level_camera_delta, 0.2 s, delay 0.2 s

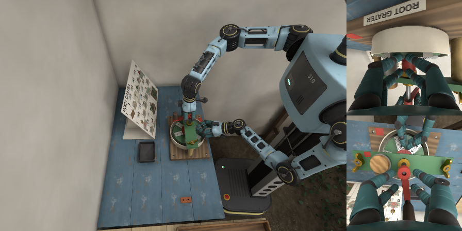R 89 773 590, 0 100 -1, 15 -1 -99, 34, tips 18 -25 131, 19 25 131, -19 22 131, -19 -21 131. L 171 892 589, -85 47 24, -27 0 -96, 3, tips 19 9 131, 19 -10 131, -19 -9 131, -19 10 131. Base. Camera 959, 2 79 61, 100 -2 0

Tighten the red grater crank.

R499498500500500500502t500499500i500502500m500504500r500494500 L500501500500500500499t500499500i500500501m500500500r500500500 B500500500
